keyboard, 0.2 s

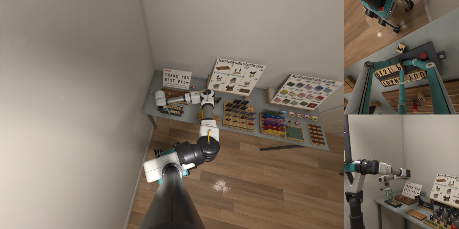R -30 1114 467, 24 97 -4, -34 12 93, 19, tips 0 -17 199, 9 6 198, -17 11 200. Base. Camera 1145, 0 93 36, 100 0 0

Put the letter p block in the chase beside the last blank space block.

> a1 x15 thumb 0 -4 2 middle -4 7 2
